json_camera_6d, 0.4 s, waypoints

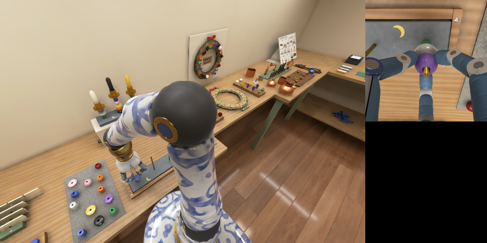R -213 231 625, -1 72 70, -99 8 -10, 24, tips 0 -20 146, 18 10 146, -17 9 146. Base. Camera 682, 0 -72 -69
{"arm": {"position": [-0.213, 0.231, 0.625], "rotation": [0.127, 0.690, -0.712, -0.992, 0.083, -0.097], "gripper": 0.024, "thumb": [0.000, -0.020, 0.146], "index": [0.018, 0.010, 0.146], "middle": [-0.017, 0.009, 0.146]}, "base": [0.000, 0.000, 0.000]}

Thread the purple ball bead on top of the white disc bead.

{"arm": {"position": [-0.213, 0.231, 0.626], "rotation": [0.127, 0.691, -0.712, -0.992, 0.083, -0.097], "gripper": 0.034, "thumb": [0.000, -0.027, 0.146], "index": [0.024, 0.013, 0.147], "middle": [-0.022, 0.013, 0.146]}, "base": [0.000, 0.000, 0.000]}
